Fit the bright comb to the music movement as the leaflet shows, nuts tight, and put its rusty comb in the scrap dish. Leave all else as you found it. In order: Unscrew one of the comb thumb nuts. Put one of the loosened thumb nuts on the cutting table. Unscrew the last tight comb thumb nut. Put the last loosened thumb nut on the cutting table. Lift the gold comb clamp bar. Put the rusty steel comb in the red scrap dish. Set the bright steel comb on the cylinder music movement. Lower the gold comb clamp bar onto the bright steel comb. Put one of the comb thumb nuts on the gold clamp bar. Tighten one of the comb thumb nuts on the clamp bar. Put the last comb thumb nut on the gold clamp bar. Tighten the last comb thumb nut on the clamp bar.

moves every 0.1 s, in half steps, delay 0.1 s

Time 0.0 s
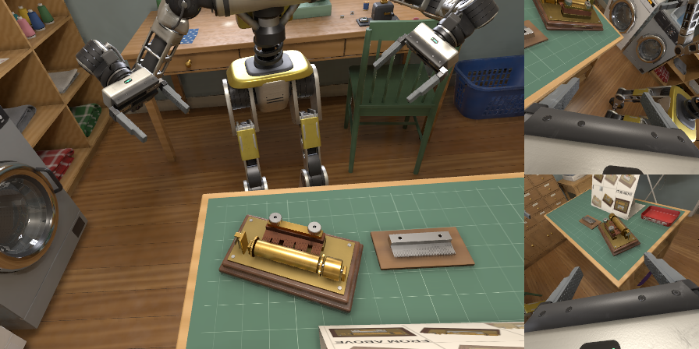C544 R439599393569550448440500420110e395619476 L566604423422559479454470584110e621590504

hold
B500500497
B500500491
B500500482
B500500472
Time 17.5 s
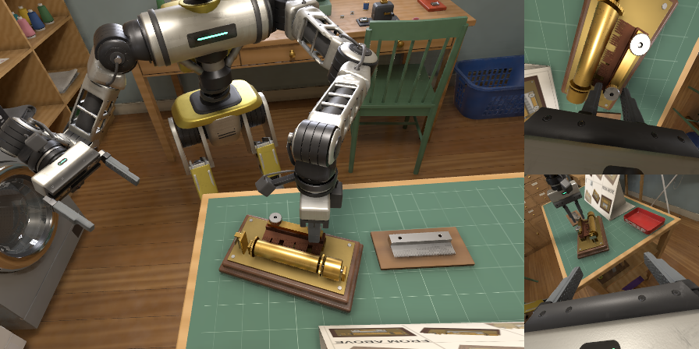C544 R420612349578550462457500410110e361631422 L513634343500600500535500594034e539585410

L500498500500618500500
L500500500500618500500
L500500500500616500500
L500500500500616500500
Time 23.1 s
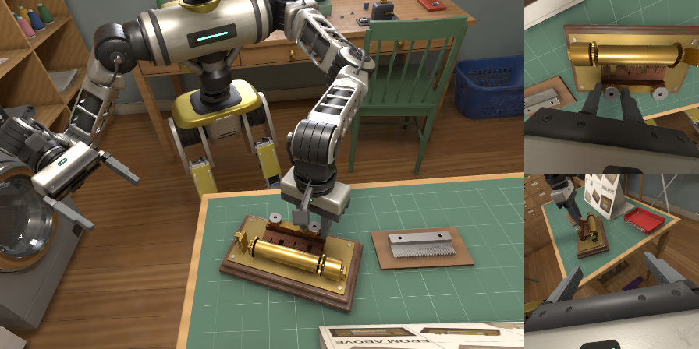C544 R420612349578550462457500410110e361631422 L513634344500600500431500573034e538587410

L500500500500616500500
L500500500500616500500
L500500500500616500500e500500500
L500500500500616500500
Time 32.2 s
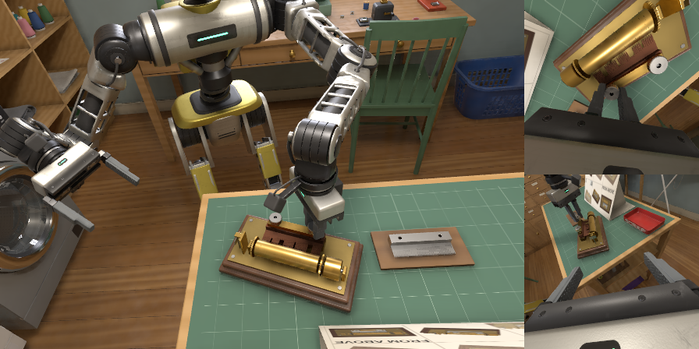C544 R420612349578550462457500410110e360631422 L513633344500600500453500588023e539587410

L500500500500384500500
L500500500500384500500
L500500500500384500500e494514500
L500500500500384500500
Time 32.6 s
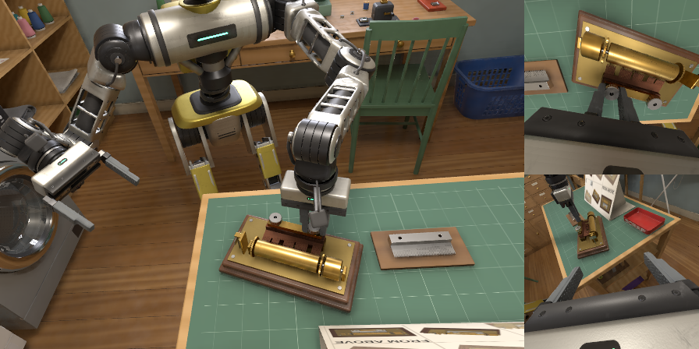C544 R420612349578550462457500410110e360631422 L513633344500600500402500518023e538588410

L500500500500382500500
L500500500500382500500
L500500500500384500500
L500500500500384500500
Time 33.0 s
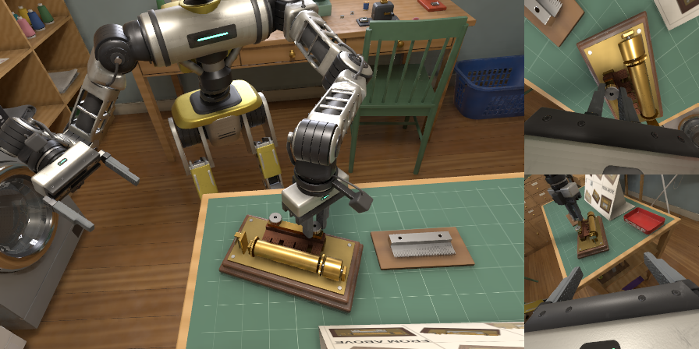C544 R420612349578550462457500410110e360631422 L513633344500600500424500435023e537590410

L500500500500382500500
L500500500500382500500e489516500
L500500500500384500500
L500500500500384500500
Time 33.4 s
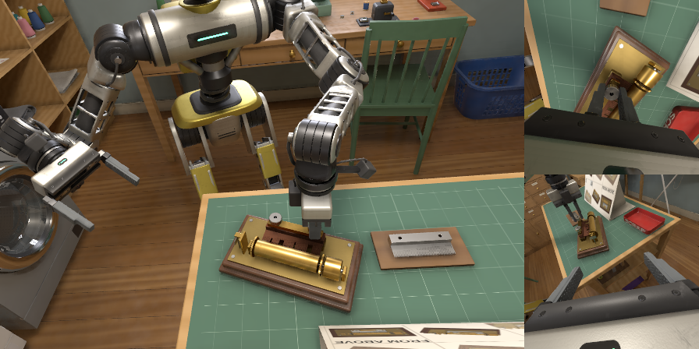C544 R420612349578550462457500410110e360631422 L513633344500600500514500401023e535594410

L500500500500384500500
L500500500500392500500
L500500500500432500500
L500500500500476500500
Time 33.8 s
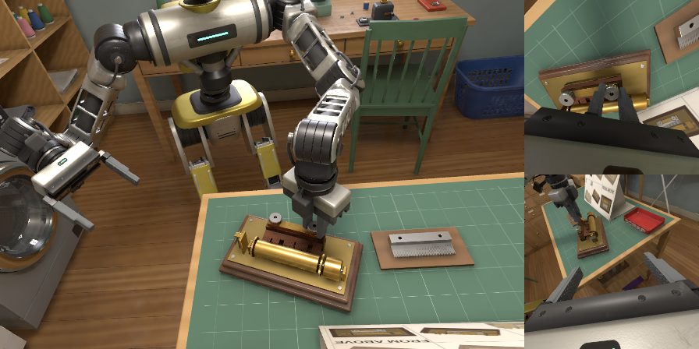C544 R420612349578550462457500410110e360631422 L513633344500600500577500436023e533596411

hold
hold
L500500500500550500511
L500500500500600500500
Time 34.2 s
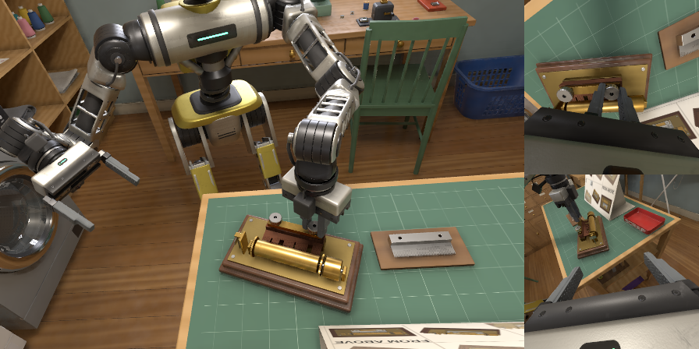C544 R420612349578550462457500410110e360631422 L513633344500600500575500433023e533596411

L500500500500616500500
L500500500500616500500e504494500
L500500500500616500500
L500500500500616500500
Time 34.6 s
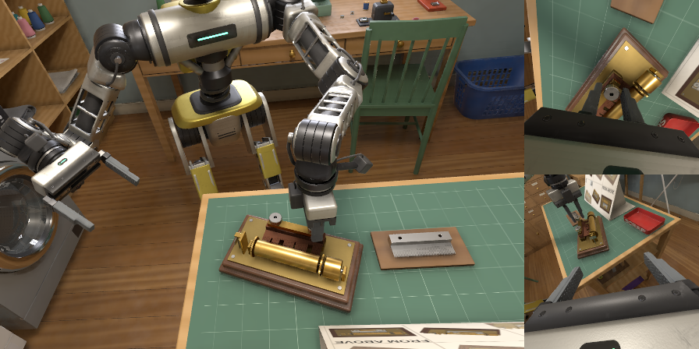C544 R420612349578550462457500410110e360631422 L513633344500600500485500401034e535593410

L500498500500616500500
L500500500498618501500
L500500500498618501500
L500498500500616500500
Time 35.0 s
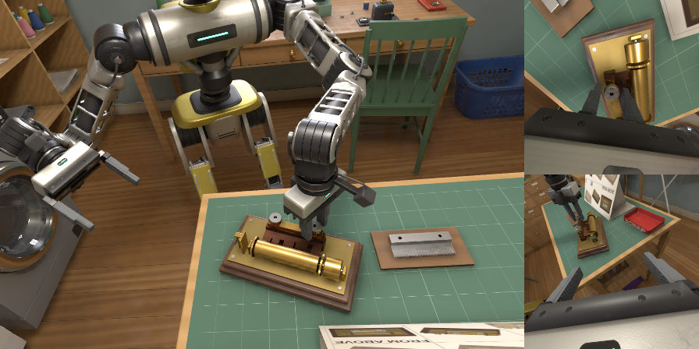C544 R420612349578550462457500410110e360631422 L513633344500600500420500441034e537591411

L500500500500616500500
L500500500500616500500
L500500500500616500500
L500500500500616500500e499498498
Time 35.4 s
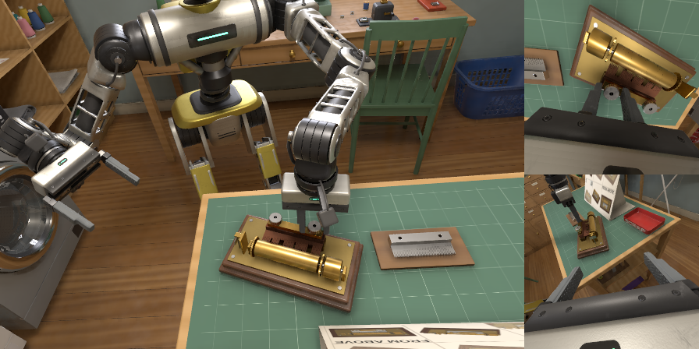C544 R420612349578550462457500410110e360631422 L513633344500600500403500525034e538588410

L500500500500616500500
L500500500500618500500
L500500500500618500500
L499500498500616500500
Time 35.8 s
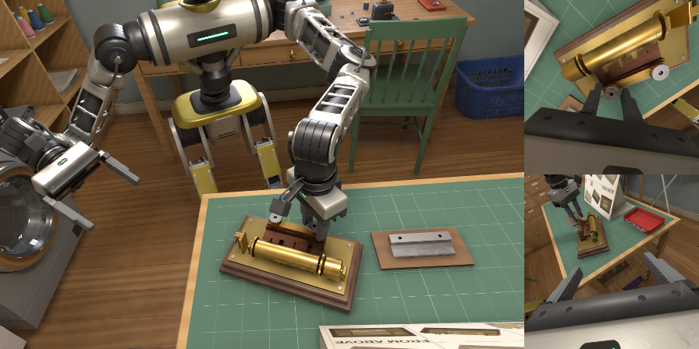C544 R420612349578550462457500410110e360631422 L513633344500600500459500591034e539587410

L499500498500616500500
L500500500500618500500
L502500499500618500500
L500500500500616500500
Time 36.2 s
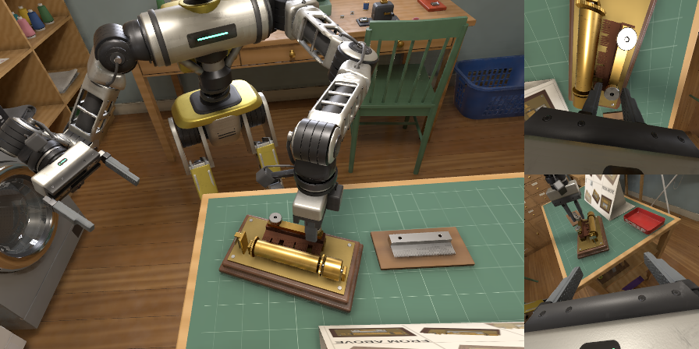C544 R420612349578550462457500410110e360631422 L513633343500600500546500589034e539585410

L501500502500616500500
L501500502500616500500
L500500500500616500500
L499498498500608500500
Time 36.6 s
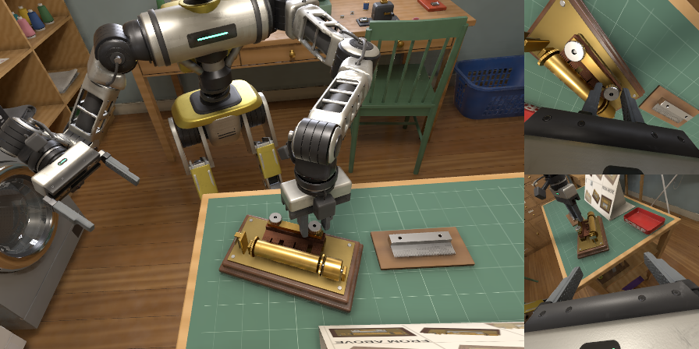C544 R420612349578550462457500410110e360631422 L513633344500600500600500509034e540583410

L500498500500568500500e497506497
L500500500
hold
L500500500
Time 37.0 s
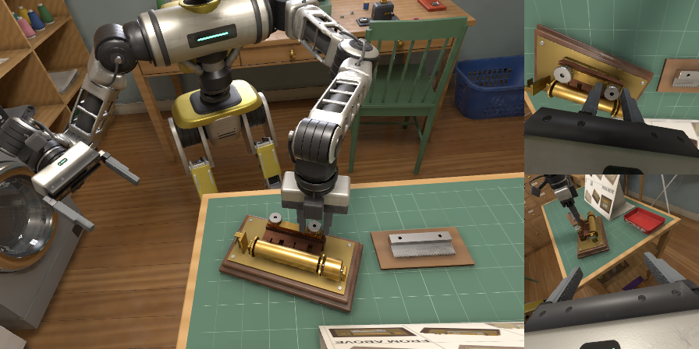C544 R420612349578550462457500410110e360631422 L513633343500600500598500479034e540583410

L500500500500492500479
L500500500500454500500
L500500500500414500500
L500500500500396500500
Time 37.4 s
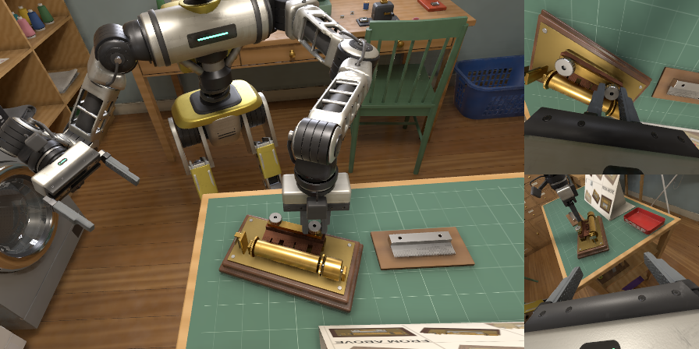C544 R420612349578550462457500410110e360631422 L513633343500600500599500514024e540584410

L500500500500392500500
L500500500500390500500
L500500500500390500500
L500500500500392500500
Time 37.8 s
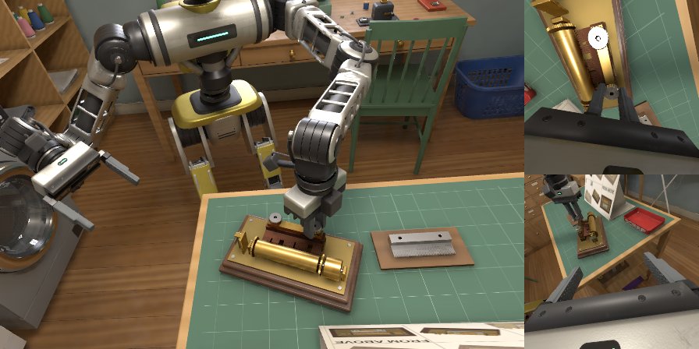C544 R420612349578550462457500410110e360631422 L513633343500600500565500576024e539584410

L500500500500392500500
L498500501500392500500
L498500501500392500500
L499500498500392500500
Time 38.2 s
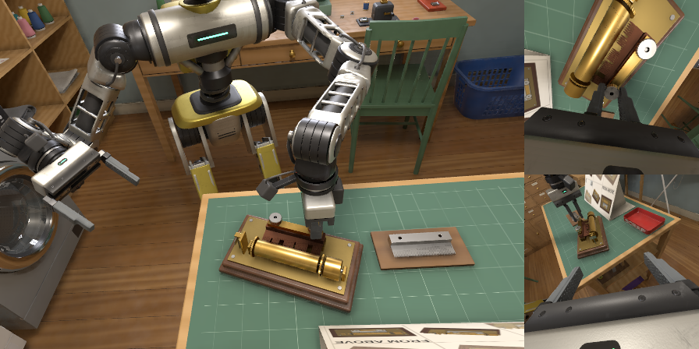C544 R420612349578550462457500410110e360631422 L513633344500600500478500597024e539585410

L499500498500392500500e494512500
L499500498498392501500
L499500498498390501500
L499500498500390500500
